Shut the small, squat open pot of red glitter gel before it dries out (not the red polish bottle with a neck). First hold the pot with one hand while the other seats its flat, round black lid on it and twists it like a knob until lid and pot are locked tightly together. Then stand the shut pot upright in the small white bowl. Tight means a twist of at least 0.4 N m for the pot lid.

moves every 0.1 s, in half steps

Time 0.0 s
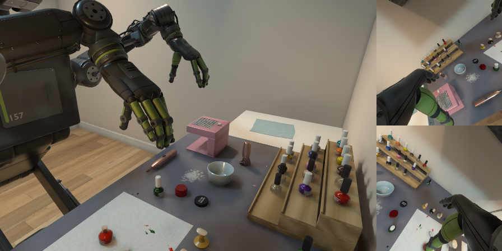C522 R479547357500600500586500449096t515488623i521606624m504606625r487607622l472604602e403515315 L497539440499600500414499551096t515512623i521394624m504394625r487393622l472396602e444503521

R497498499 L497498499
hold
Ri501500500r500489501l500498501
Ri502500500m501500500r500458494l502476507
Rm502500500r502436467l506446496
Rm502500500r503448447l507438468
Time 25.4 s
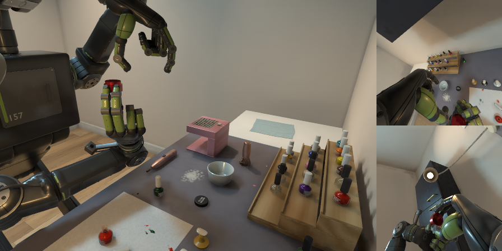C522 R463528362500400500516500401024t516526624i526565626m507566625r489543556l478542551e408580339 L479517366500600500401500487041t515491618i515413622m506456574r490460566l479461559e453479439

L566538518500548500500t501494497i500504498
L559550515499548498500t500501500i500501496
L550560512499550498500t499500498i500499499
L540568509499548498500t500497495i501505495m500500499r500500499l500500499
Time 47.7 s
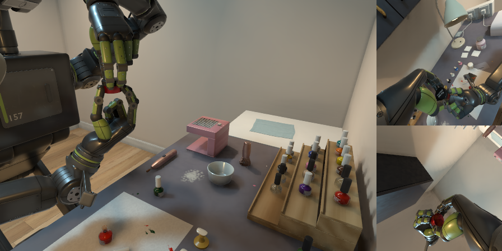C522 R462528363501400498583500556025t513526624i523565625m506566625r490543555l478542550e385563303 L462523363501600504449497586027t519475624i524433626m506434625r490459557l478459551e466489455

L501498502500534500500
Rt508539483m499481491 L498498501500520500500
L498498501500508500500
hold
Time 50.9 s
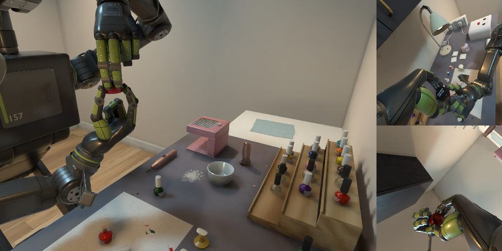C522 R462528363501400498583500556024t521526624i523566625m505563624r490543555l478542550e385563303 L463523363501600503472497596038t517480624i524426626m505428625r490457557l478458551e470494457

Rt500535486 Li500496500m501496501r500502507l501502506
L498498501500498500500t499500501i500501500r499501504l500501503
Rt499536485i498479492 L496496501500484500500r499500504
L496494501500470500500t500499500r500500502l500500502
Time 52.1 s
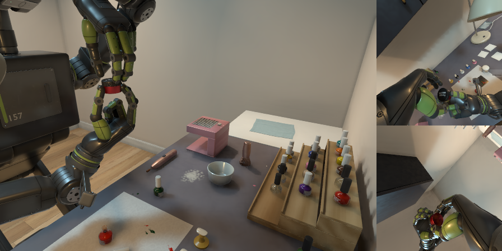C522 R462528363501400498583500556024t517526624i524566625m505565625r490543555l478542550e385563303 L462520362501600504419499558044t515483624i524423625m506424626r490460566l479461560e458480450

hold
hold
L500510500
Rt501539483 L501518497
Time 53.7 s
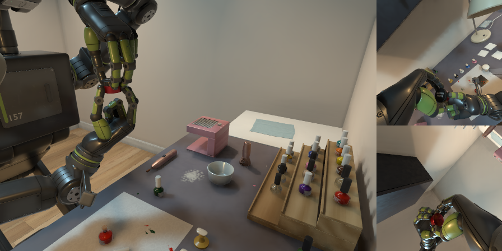C522 R462528363501400499583500556024t514526624i524565625m505565625r490543555l478542550e385563303 L462523362501600504419498559033t515480624i524433626m506431625r490460566l479461560e459481450

Lt501482496i499507498m500510497r500500498l500499498
Lt503467490i498514495m499517494r500500497l500500497
Lt504459484i497520493m499521491l501500497
Lr500500497l501500497
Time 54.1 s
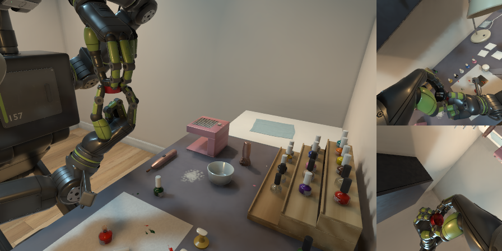C522 R462528363501400498583500556024t514526624i524565625m505566625r490543555l478542550e385563303 L462523362501600504419498559027t516476624i524435625m506433625r490460564l479461557e459481450

Li497520493m499522491r500500497
Ll501500498
Li497519493m499522490r500500497l500500498
hold
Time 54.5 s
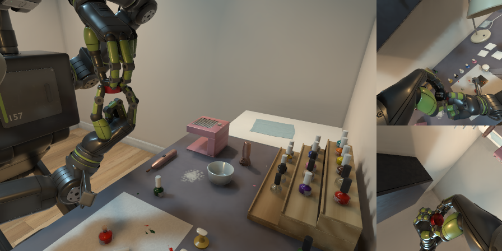C522 R462528363501400499583500556024t514526624i524565625m505566625r490543555l478542550e385563303 L462523362501600504419499559027t516476624i525435625m507433626r490460560l479461554e459481450

Lr500499497l500500498
hold
L498498501500502500500t503460483r500499498l500499498
L499498503500514500500
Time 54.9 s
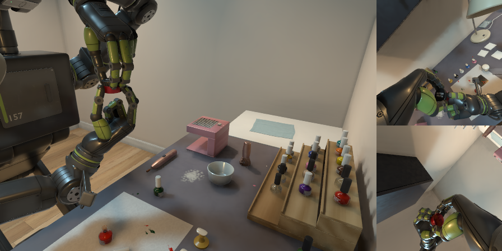C522 R462528363501400498583500556024t513526624i524565625m505566625r490543555l478542550e385563303 L462523362501600504419498559027t516477624i525435625m508433625r490459558l479461553e459481450

L499498503500530500500
Rt506538483m500481492 L501498504500540500500r500499499l500499499
L502498503499546503500e526526523
Rt509538484 L502498503499548503500
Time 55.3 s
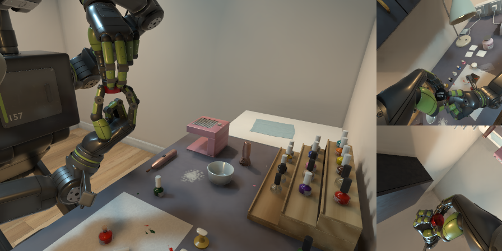C522 R463528363501400499583500556024t510527624i525565625m506567625r490543555l478542550e385563303 L463523362501600504441497581027t520477624i525435625m508435625r490459557l478459551e464486454

L501498502500548500500r499499499l500499500
Rt512538484 L501498502500544500500
L503498501499538503500t495460483m498519491r499498499
Rt514538483 L500496500499524503500
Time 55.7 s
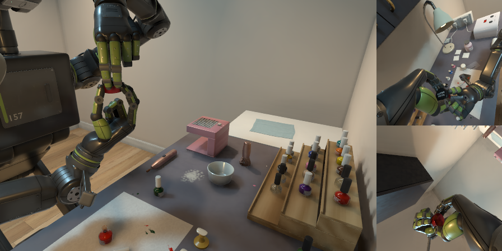C522 R463528363501400498583500556024t509527624i525564625m507567625r490543555l478542550e385563303 L463523362501600504467497594025t526476624i524435625m507437624r490457556l478458551e469492456

Lt490460483m498517492
L498496501
Rt515538483i496479491m499479491 Lt488460483
L501498502499504498500
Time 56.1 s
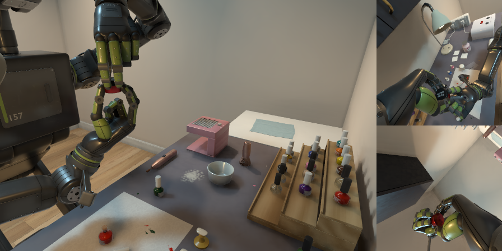C522 R463528363501400499583500556024t510527624i525564625m507567625r490543555l478542550e385563303 L463523362501600504469497595024t525476624i524435625m504437624r489457556l478458551e470493456

Rt515539482i495478491 L503498501500514500500t487461483
L503498501500524500500
Rt516539482 L503498501500520500500t486461483i498518494
hold
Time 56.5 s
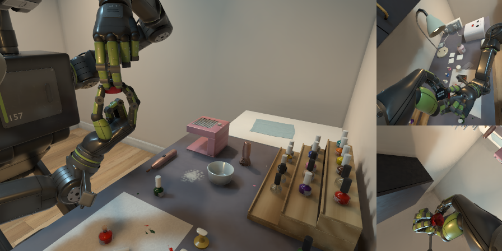C522 R463528363501400498583500556025t511527624i523565625m508567625r490543555l478542550e385563303 L463523362501600504479497598025t523476624i524434625m504437624r489457556l478458551e471495456

hold
Rt517539482i497478491 Lt487461483
L501496502500504500500
L501496502500512500500
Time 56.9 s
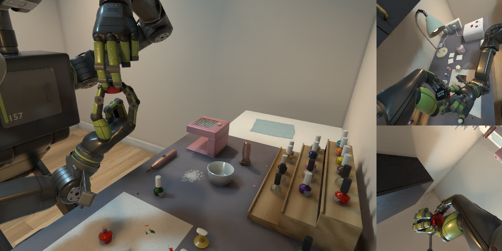C522 R463528363501400498583500555025t512527624i524565625m508567625r490543555l478542550e385563303 L463523362501600504481496598025t519475624i526434625m504436625r489457556l478458551e471496456

L501498502500520500500
L501498502500516500500
Rt518539481m497479491
hold
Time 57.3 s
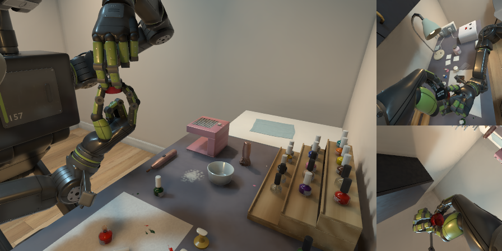C522 R463528363501400498583500555025t512527624i524565625m508567625r490543555l478542550e385563303 L463523362500600504488496599025t519475624i526434626m504436625r489457556l478458551e472497456

hold
L500498500499512498500t489462483m502518491
L500498500500520500500e503508498
L501498502500518500500
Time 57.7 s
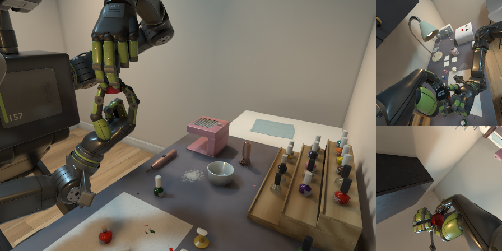C522 R462528363501400498583500555024t514527624i524565625m506567625r490543555l478542550e385563303 L463523362501600504495496600026t518476624i526434626m506436625r489457556l478458551e473498456

L498496501
Lm500517492
hold
hold
L498498501500512500500
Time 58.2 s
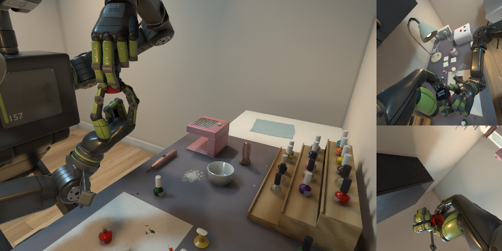C522 R462528363501400498584500555024t514527624i524565625m506567625r490543555l478542550e385563303 L463523362501600504497496600026t518476624i526434626m507436625r489457556l478458551e473498456

L498498501500518500500
L498498501500514500500
hold
hold
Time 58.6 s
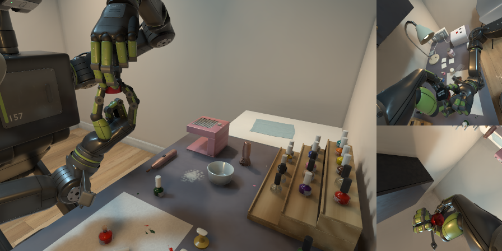C522 R463528363501400498584500555024t513527624i524565625m506567625r490543555l478542550e385563303 L463523362501600504503496600026t518476624i526434626m507436625r489457556l478458551e473499455

L498496501500494500500
L497498499500484500500
L497498499500478500500
L496496501499474498500
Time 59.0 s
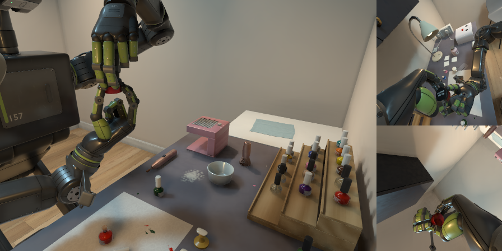C522 R462528363501400498584500555024t514527624i524565625m506567625r490543555l478542550e385563303 L463523362501600504494496600026t517476624i526434626m507435625r489457556l478458551e472498456

L496496501499472498500
L497498499499472498500
L497498499502474499500t494463484i495519493e484476499
L497498499502478499500
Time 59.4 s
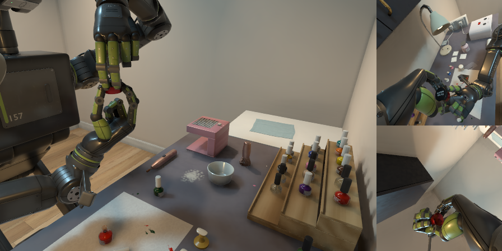C522 R462528363501400498583500555024t517526624i524566625m506566625r490543555l478542550e385563303 L463523362501600504469497595026t512475624i526434626m507434626r489457556l478458551e469493456

hold
L498496501500498500500t498463485m499520491
hold
Lt500463485
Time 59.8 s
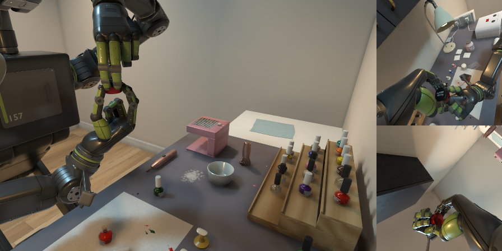C522 R462528363501400498583500555024t517527624i524566625m505566625r490543555l478542550e385563303 L463523362501600504463496593026t511475624i526435625m507434626r489457556l478458551e468491456

hold
hold
hold
Rt511539482i497476491 L497496502t500462485i495519493m498520491
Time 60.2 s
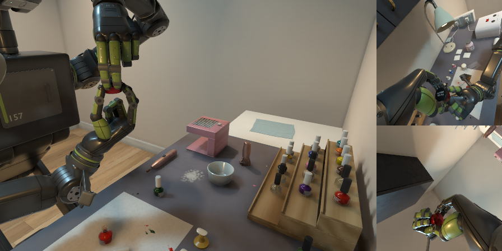C522 R462528363501400498583500555024t518526624i524566625m505566625r490543555l478542550e385563303 L463523362501600504463497593026t512476624i526435625m508434626r489457556l478458551e468491456

hold
hold
Lt501462485
hold
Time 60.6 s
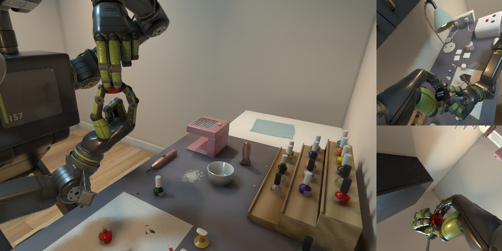C522 R462528363501400499583500556024t518526624i526565625m506566625r490543555l478542550e385563303 L463523362501600504463497593027t512476624i525434625m507434626r489457556l478458551e468491456

hold
L498496501500498500500t502462485m498521490
Rt509539482i495476490 L498496501500494500500
L498496501499494498500
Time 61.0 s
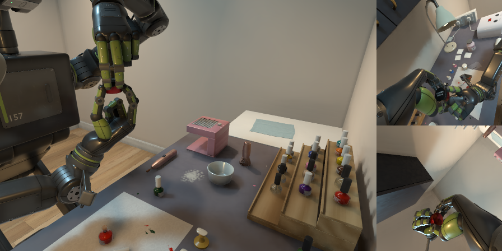C522 R462528363501400498583500556024t520526624i526565625m506565625r490543555l478542550e385563303 L463523362501600504460497592026t513475624i524434625m504434625r489457556l478458551e468491456

L498496501499492498500t502463485i497521492m501522489
L499496503500490500500
L498496504500490500500
Rt506539482i493476490 L497496502500490500500m498521490
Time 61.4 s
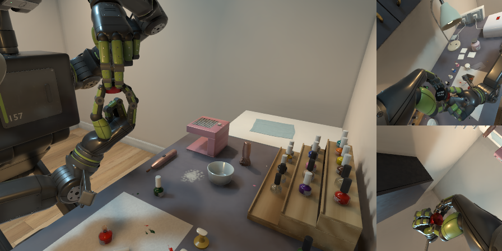C522 R462528363500400499583500556024t520526624i527565625m506565625r490543555l478542550e385563303 L463523362501600503453498588026t513475624i526435625m508434625r489457556l478458551e467490456

L497498502502490499500
L498498501502490499500t504463485
Rt505539482i498477491m501482491 L498496501500492500500
L498496501500494500500m501522489
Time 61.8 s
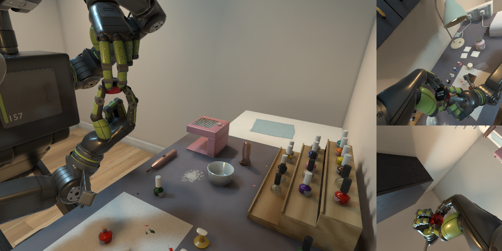C522 R462528363500400499583500556024t522526624i522566625m505564625r490543555l478542550e385563303 L463523362501600504446497584026t514475624i526434625m505434625r489457556l478458551e466488455

Rt502539483m501483492 L498496501499496498500
hold
Rt501539483 Lt503462484i494520492m497520490
hold
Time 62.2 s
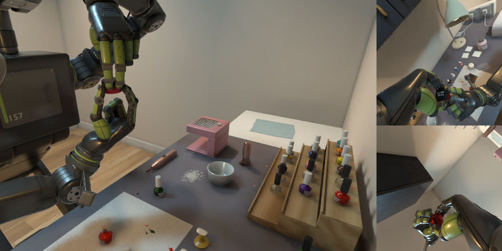C522 R462528363500400499583500556024t520526624i522566625m506565625r490543555l478542550e385563303 L463523362501600504445498583026t513476624i525434625m507434625r489457556l478458551e465488455

hold
Rt501539483 Lt505462484m499521489
Lt504471490i498516495m500517493
Rt500539483 Lt501490498i499505499m500506498
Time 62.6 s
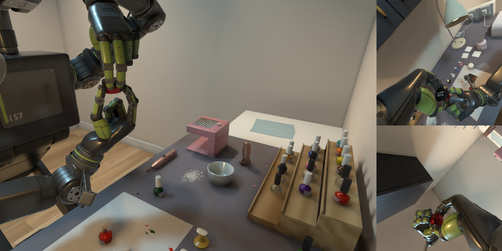C522 R462528363501400499583500556024t520526624i522566625m506565625r490543555l478542550e385563303 L463523362501600504445498584027t513476624i524434625m507434625r489457556l478458551e465488455

Lt500501500i500499500m499499500
Lt500503500i499497500m499497500
Rt499538483 Lt500504500i499495500m500495500
Lt501508500i499490500m501490500r500502504l501502503
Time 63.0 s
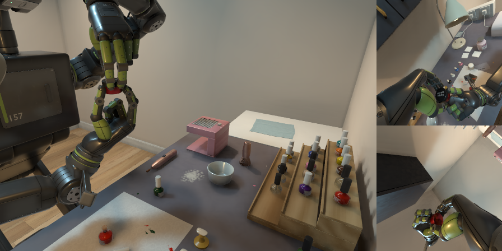C522 R462528363501400499583500556024t519526624i522566625m506565625r490543555l478542550e385563303 L463523362501600504445498584035t513480624i524430626m506430626r489457556l478458551e465488455

Lt502505500m501492500r500501503l500501503
Lt502502500i500496500m500496500r500502507l500501504
Rt499538483i498478492 L498496501r500501504l500501502
L497488502r500500504l501502504
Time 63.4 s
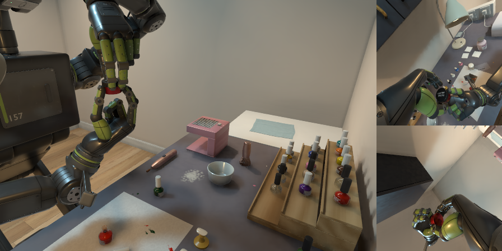C522 R462528363501400498583500556024t517526624i523566625m506565625r490543555l478542550e385563303 L463523362501600504445498584044t515483624i524424626m506424626r490459562l478460555e465488455

L497476502r500500502l501501504
L497464502r500500502
L498462501r500500502
L498476501
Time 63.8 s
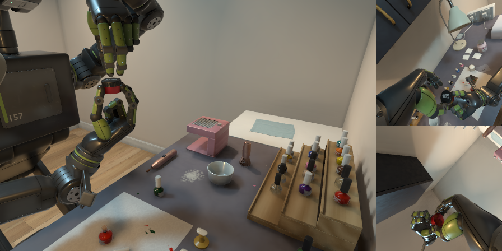C522 R462528363501400498583500556024t514526624i523565625m506566625r490543555l478542550e385563303 L463516362501600504445498584044t515483624i524424626m506424626r490459565l478461559e464486454

Rm499480490 L498490501r500501501
hold
Lr500501501
hold
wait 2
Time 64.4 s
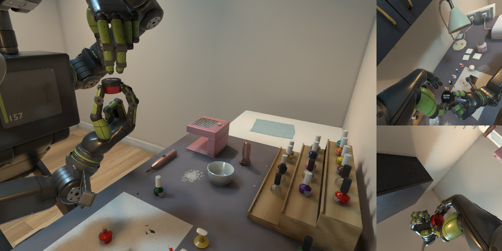C522 R462528363501400498583500556024t514526624i523565625m506566625r490543555l478542550e385563303 L463515362501600504445498584044t515483624i524424626m506424626r490460566l478461559e464486454

L499500503
hold
hold
hold
Rt505538484i498480492 Li500499500m500501499
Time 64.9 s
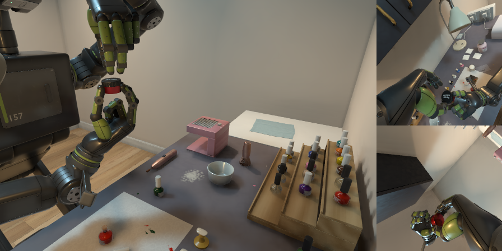C522 R462528363501400498583500556024t514526624i523565625m506566625r490543555l478542550e385563303 L463516362501600504445498584044t515483624i524424626m506424626r490460566l478461559e464486454

Lt500506501i498491501m499510495
Lt500517502i495481501m499523480
Lt500525500i494478500m500530462
Lt500523498i494480497m501521457
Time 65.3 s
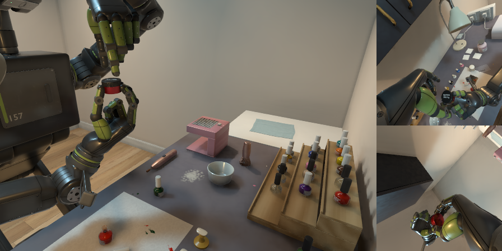C522 R462528363501400498583500556024t514526624i525564625m506566625r490543555l478542550e385563303 L463516362501600504445498584060t515503625i519403626m505452597r490460566l478461559e464486454

Li496488497m501510470
Rt506538483i496480492
Lm500500495
Lm500500498
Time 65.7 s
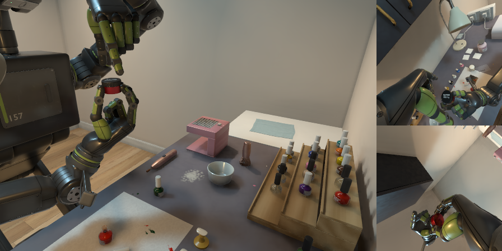C522 R462528363501400498583500556024t514526624i524564625m506566625r490543555l478542550e385563303 L463516362501600504445498584071t515512623i516395624m506456575r490460566l478461559e464486454

Lt500486501i499512501
L498500501t500483501
L498502501i500512501
L497504502t500488500i500511500e498496501
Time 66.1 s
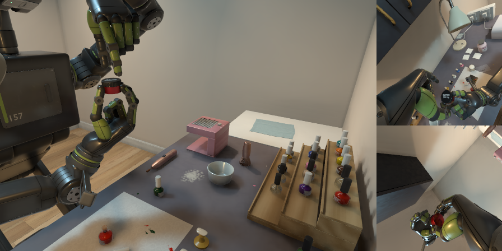C522 R462528363501400498583500556024t514526624i524564625m506566625r490543555l478542550e385563303 L463516362501600504445498584048t515495624i515408625m506457574r490460566l478461559e464486454

Rt507539483 L497504502501500502500t500487500i500512500e497496499
L497504502t500492500i500511500
L498504501t500495500i500504500
L498504501t500502500
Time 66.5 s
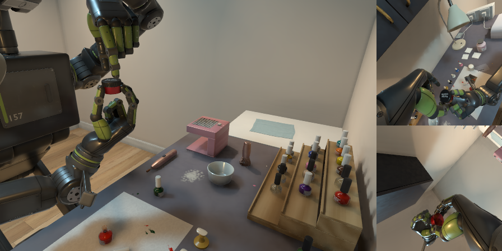C522 R462528363501400498583500556024t516526624i524564625m506566625r490543555l478542550e385563303 L462517362501600504445497584033t515486624i515420626m506457574r490460566l478461559e464486454

L498504501t501491499i501510499m500500499r500500499
L497504502t500498500i500503500m500499500r501500500
L497504502t501488499i501512499m500500499r500500499
L498506501502500499500t500502500i500497500m500500501r500500501
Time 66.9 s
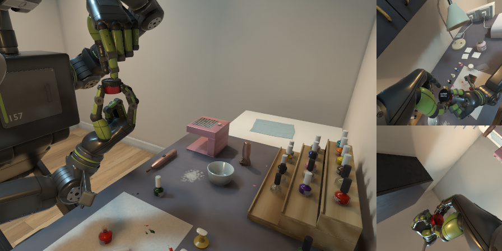C522 R462528363501400498583500556024t516526624i524564625m506566625r490543555l478542550e385563303 L462519362501600504445497584022t515479624i516428625m506456574r490460566l478461559e464486454

L498506501
L496504501
L496502501
L498502501
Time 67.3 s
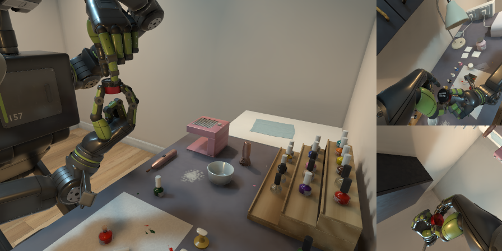C522 R462528363501400498583500556024t516526624i524564625m506566625r490543555l478542550e385563303 L462520362501600505445496584028t515483624i515423625m506457575r490460567l478461559e464486454

L498504501501500502500
hold
L498502501
L498502501
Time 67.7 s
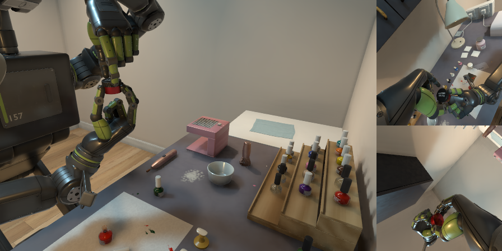C522 R462528363501400498583500556024t516526624i524564625m506566625r490543555l478542550e385563303 L462521362500600506445495584028t515483624i515423625m506457575r490460567l478461559e464487454

hold
hold
hold
L498502504499500498500
L498506504498500497500t500495500i500504500
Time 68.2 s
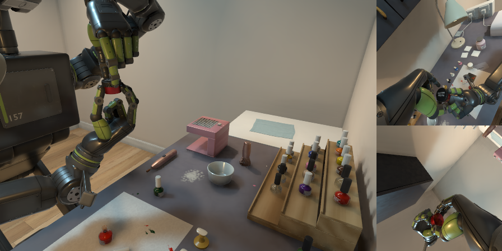C522 R462528363501400498583500556024t516526624i524564625m506566625r490543555l478542550e385563303 L462522362501600505445496584028t515483624i515423625m506457575r490460567l478461559e465487454

L498504504
Li500504500
Lt500497500i500504500
Lt500497500i500504500
hold
Lt500497500i500499500
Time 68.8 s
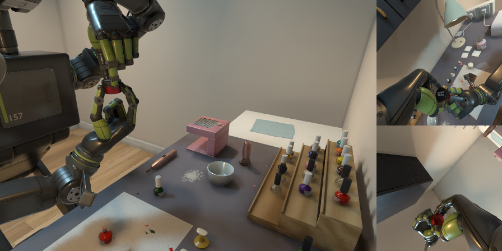C522 R462528363501400499583500556024t516526624i524564625m506566625r490543555l478542550e385563303 L462522362502600505445497584020t515477624i516428625m506457575r490460567l478461559e465487455

Lt500501500i500501500
Lt500496499i500506499m500500498r500500498
Lt500492498i500511498m500500497r500500497l501500497
Lm500500497
Lt501492499i501510498m500500497r500500497
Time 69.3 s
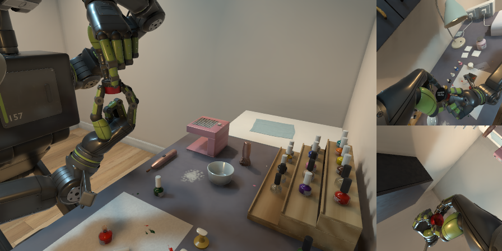C522 R462528363501400499583500556024t516526624i524565625m506566625r490543555l478542550e385563303 L462522362502600505445497584018t515476624i515429625m506456572r490460564l479461557e465487455

Lt501492499m500500497r500500497l501500498
Lm500500497l501500498
Lm500500497r500500497l500500498
Rt503530490i497485495m499484493
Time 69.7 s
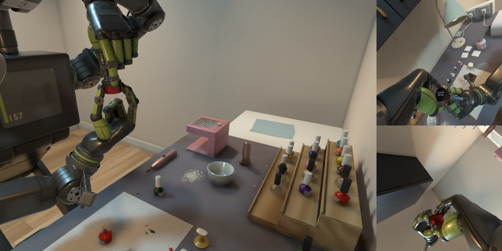C522 R462528363501400499583500556024t516526624i524565625m506566625r490543555l478542550e385563303 L462522362502600505445497584018t515476624i515429625m506456568r490460561l479461555e465487455

Rt501511498i499495499m500494498 Lm500500497r500499497l500500498
Rt500499500i500501500m500501500
Rt500497500i500503500m501504500 Lm500500497r500499498l500499498
Rt500496499i500505500m500506500
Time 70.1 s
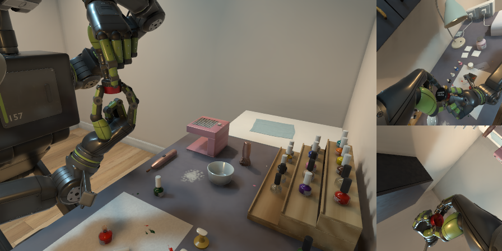C522 R462528363501400499583500556028t516524625i524566625m506567625r490543555l478542550e385563303 L462522362502600505445497584018t515476624i515429625m506456566r490460558l479461553e465487455

Rt500488500i500514500m500514500r500498504l501499503 Lm500499498r500499498
Rt499490500i500511500m500510500r500499503 Lt500495499i500506499l500499499
Rt499495500m500506500r500498507l501498506 Lt500497500i500503500m500499500r499498500l500499500
Rr500499503l500499503 Lm500500502r499499502l500500501
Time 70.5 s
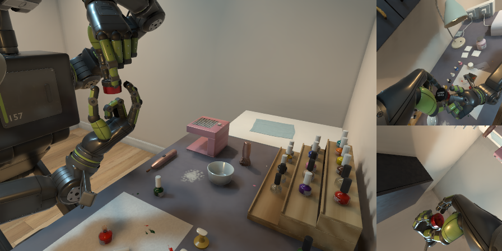C522 R462528363501400498583500556050t515514624i524579625m506579625r490542559l478540554e385563303 L462523362502600505445497584019t515476624i515429625m506455563r490458557l478459551e465487455

Rr501497504l501498503 Lm500500503l501500502
Rt500501500r500498503l501499503 L498494501t500495499i501506499m500501503r500501502l501501502
Rr500499503 L502476503
L510456508
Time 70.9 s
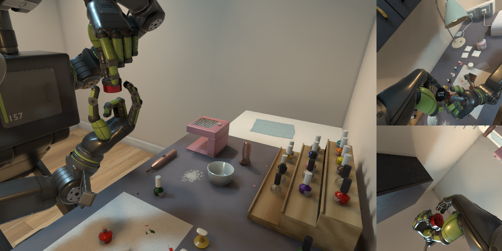C522 R462528363501400498583500556049t515515624i524579625m506579625r490539564l479538558e385563303 L462521363502600505445497584018t515476624i515429626m506456567r490459559l479460554e465487455

Rr500501501l500500501 L536452524
Rr500501501 L564462541498500501500e509508538
Rr500501501 L584488552e520522550
Rr500500501l500501501 L591514554497500499500e526534552
